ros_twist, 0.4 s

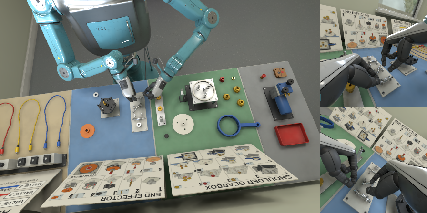R 440 49 893, 0 18 -98, 100 -3 0, 5, tips 15 32 124, 16 61 126, 6 43 73. L 427 104 874, -16 -71 -68, -98 22 0, 0, tips 15 -40 125, 17 -51 125, 6 -44 70. Base. Camera 817 157 1734, -33 1 -94, 17 98 -5

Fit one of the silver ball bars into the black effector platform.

right_twist: {linear: {x: 0.007, y: 0.001, z: -0.016}, angular: {x: 0.00, y: 0.00, z: 0.00}}
right_gripper: {position: 0.011}
right_thumb: {thumb_x: 0.000, thumb_y: 0.000, thumb_z: 0.000}
right_index: {index_x: 0.000, index_y: 0.000, index_z: 0.000}
right_middle: {middle_x: 0.000, middle_y: 0.000, middle_z: 0.000}
left_twist: {linear: {x: 0.000, y: 0.000, z: 0.000}, angular: {x: 0.00, y: 0.00, z: 0.00}}
left_gripper: {position: 0.000}
left_thumb: {thumb_x: 0.000, thumb_y: 0.000, thumb_z: 0.000}
left_index: {index_x: 0.000, index_y: 0.000, index_z: 0.000}
left_middle: {middle_x: 0.000, middle_y: 0.000, middle_z: -0.003}
cmd_vel: {linear: {x: 0.000, y: 0.000}, angular: {z: 0.000}}
